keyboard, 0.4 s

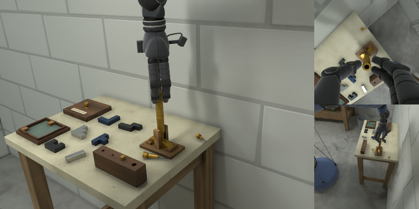R -17 325 827, -1 100 0, 12 0 -99, 27, tips 0 -25 177, 15 24 178, -15 24 178. Camera 509, -3 40 92, 100 7 0

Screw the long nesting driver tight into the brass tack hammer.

> a1 s1 q35 x1
